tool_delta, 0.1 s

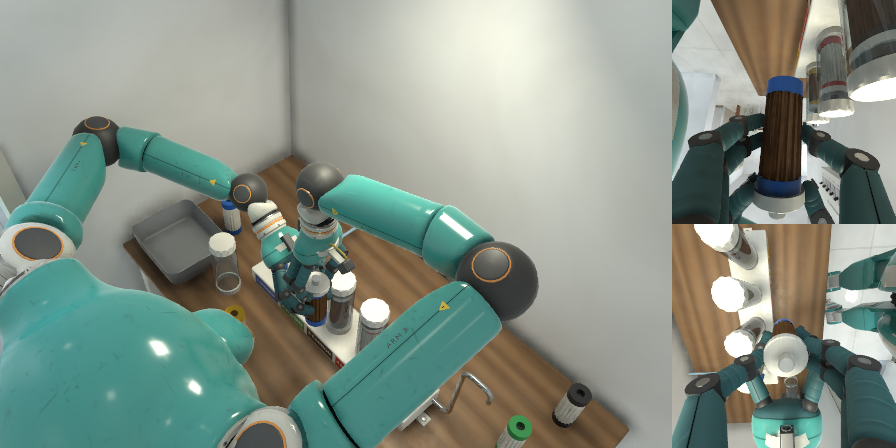R -2 825 621, -1 100 1, -75 0 -67, 39, tips 0 -27 144, 12 28 146, -12 29 146. L -3 883 623, 56 55 -62, 75 0 66, 33, tips 0 24 144, 12 -27 146, -12 -25 146. Base. Camera 1128, 3 73 68, 100 -4 0

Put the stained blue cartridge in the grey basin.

R500500496500500500485t500542477i500464485m500464485 L504500502500500500485t500459476i500536484m500534485 B500500500
